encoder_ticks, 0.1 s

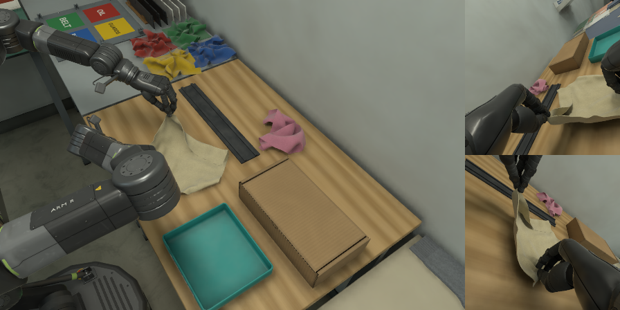R joints 104 10 -111 117 54 -92 125, 425 3 40, 9 -2 -100, 97 -23 10, 0, tips 15 46 121, 22 57 125, 3 55 124, -13 52 122, -28 54 109. L joints 102 53 -104 104 86 -23 8, 552 126 114, 24 -26 -94, -64 68 -35, 0, tips 13 -48 123, 22 -51 126, 5 -52 127, -13 -47 122, -27 -49 109. Torso joints 257. Base. Camera 278 -651 841, 36 55 -76, 84 -55 0
3232,2163,790,3376,2661,1002,3468,0,15,46,121,22,57,125,3,55,124,-13,52,122,-28,54,109,3205,2653,861,3233,3024,1781,2137,0,13,-48,123,22,-51,126,5,-52,127,-13,-47,122,-27,-49,109,257,0,0,2048

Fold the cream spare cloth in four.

3259,2193,805,3395,2681,1022,3440,0,19,67,110,20,41,118,4,48,121,-13,52,122,-28,54,109,3255,2653,853,3260,2988,1724,2226,0,19,-74,108,19,-31,116,5,-40,121,-13,-47,122,-27,-49,109,257,0,0,2048
